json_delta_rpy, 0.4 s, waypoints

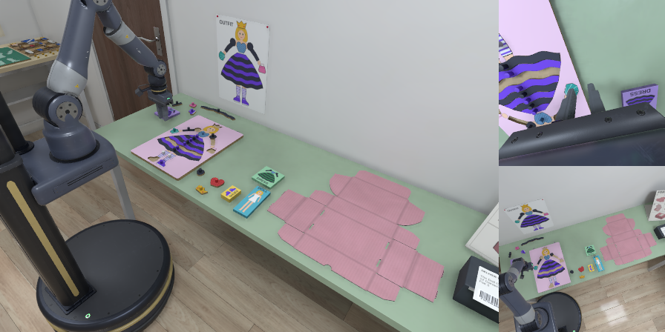R 454 -2 84, 0 0 -100, 2 100 0, 24. Base. Camera -288 -1034 763, 63 47 -61, 61 -79 2

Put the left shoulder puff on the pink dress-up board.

{"arm": {"position": {"x": -44.3, "y": -138.3, "z": -0.3}, "rotation": {"roll": -0.5, "pitch": 0.3, "yaw": -2.7}}, "base": {"forward": 0.0, "left": -0.1, "turn_left": 0.0}}
